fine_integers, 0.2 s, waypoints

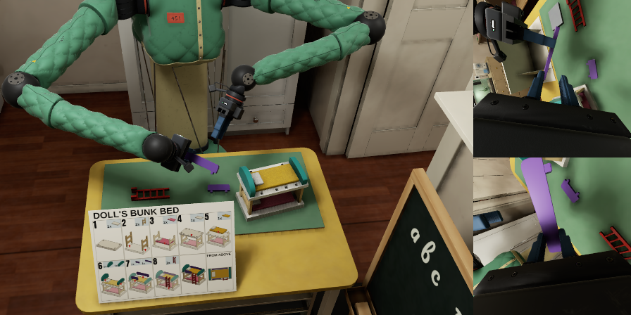R 712 -101 215, -44 53 -72, 50 -52 -69, 27. L 695 -2 278, 45 -53 -72, -51 51 -69, 31. Base. Camera 1832 -282 1360, -67 21 -71, 26 97 4
71220,-10111,21514,-22382,-8733,3079,2704,69454,-187,27839,-10047,25231,-10355,3051,0,0,0

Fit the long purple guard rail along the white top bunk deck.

70570,-8208,22530,-22449,-8165,3297,1633,70245,-1775,26761,-9147,25179,-10488,3051,2,4,-1
